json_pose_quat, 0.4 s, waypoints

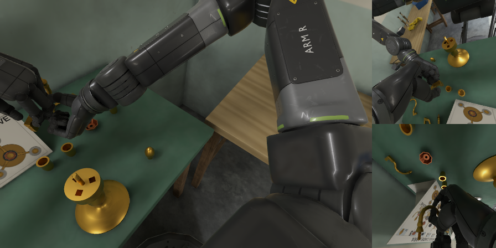R 528 4 158, 66 75 -1, -16 14 -98, 0, tips 17 35 106, 19 53 108, 7 45 62, -10 43 56, -22 42 51. L 489 24 194, 9 6 -99, 65 75 10, 22, tips 15 -28 124, 23 -65 125, 6 -65 125, -10 -40 67, -22 -39 59. Base. Head -39 45. Camera 135 -51 500, 42 -44 -79, -62 -78 10
{"right": {"position": [0.528, 0.004, 0.158], "rotation": [0.683, -0.633, 0.319, -0.178], "gripper": 0.000, "thumb": [0.017, 0.035, 0.106], "index": [0.019, 0.053, 0.108], "middle": [0.007, 0.045, 0.062], "ring": [-0.010, 0.043, 0.056], "little": [-0.022, 0.042, 0.051]}, "left": {"position": [0.489, 0.024, 0.194], "rotation": [0.034, 0.350, 0.935, 0.043], "gripper": 0.022, "thumb": [0.015, -0.028, 0.124], "index": [0.023, -0.065, 0.125], "middle": [0.006, -0.065, 0.125], "ring": [-0.010, -0.040, 0.067], "little": [-0.022, -0.039, 0.059]}, "base": [0.000, 0.000, 0.000], "head": [-0.681, 0.791]}

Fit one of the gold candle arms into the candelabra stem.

{"right": {"position": [0.528, 0.004, 0.159], "thumb": [0.020, 0.049, 0.098], "index": [0.023, 0.037, 0.096], "ring": [-0.010, 0.044, 0.055], "little": [-0.021, 0.041, 0.051]}, "left": {"position": [0.489, 0.024, 0.187], "rotation": [0.035, 0.351, 0.935, 0.043], "gripper": 0.010, "thumb": [0.015, -0.033, 0.124], "index": [0.023, -0.058, 0.125], "middle": [0.006, -0.058, 0.125], "ring": [-0.010, -0.040, 0.066], "little": [-0.021, -0.039, 0.059]}}
